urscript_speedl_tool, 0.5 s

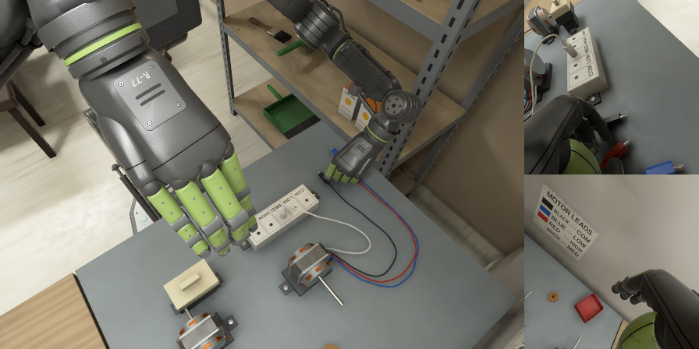R -61 296 177, 0 100 0, 69 0 -73, 96, tips 15 -12 123, 21 106 124, 4 106 125, -13 107 122, -28 104 102. L 178 749 486, -9 99 14, 73 -3 68, 11, tips 18 -29 106, 17 -66 108, 7 -44 74, -10 -40 66, -21 -39 59. Base. Camera 754, -1 84 54, 100 2 0

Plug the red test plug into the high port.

speedl(in_tool([-0.001, 0.000, 0.000, 0.00, 0.00, 0.00]), a=5) # right
rq_move(0) # right
set_thumb([0.000, 0.000, 0.000]) # right
set_index([0.000, 0.000, 0.000]) # right
set_middle([0.000, 0.000, 0.000]) # right
set_ring([0.000, 0.000, 0.000]) # right
set_little([0.000, 0.000, 0.000]) # right
speedl(in_tool([-0.030, -0.001, 0.015, 0.05, 0.05, 0.01]), a=5) # left
rq_move(224) # left
set_thumb([0.000, 0.000, 0.000]) # left
set_index([0.000, 0.000, 0.000]) # left
set_middle([0.000, 0.000, 0.000]) # left
set_ring([0.000, 0.000, 0.000]) # left
set_little([0.000, 0.000, 0.000]) # left
set_base([0.000, 0.000, 0.000])
